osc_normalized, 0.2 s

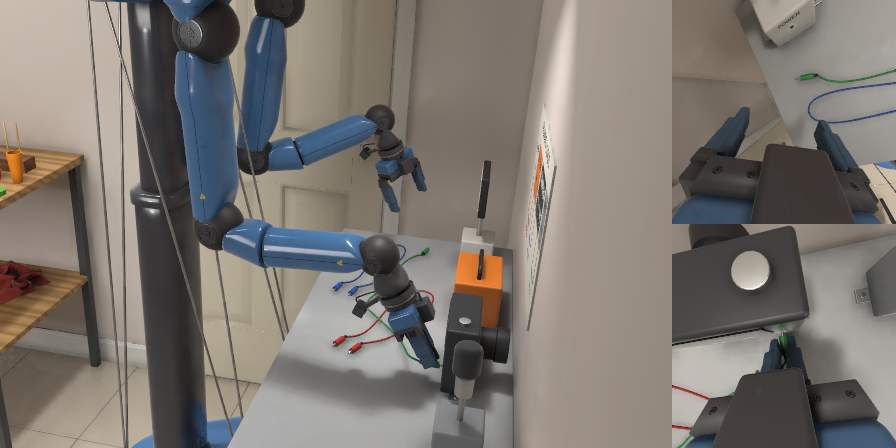R 517 -259 55, 49 0 -87, 0 -100 0, 11. L 389 342 135, 37 14 -92, -55 -77 -34, 94. Base. Camera 569 -1405 812, -19 90 -40, 97 22 4

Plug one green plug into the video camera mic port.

[0.036, 0.001, 0.001, 0.000, 0.000, 0.000, 1.00, 0.000, 0.000, 0.000, 0.000, 0.000, 0.000, -1.00, 0.000, 0.000, 0.000]
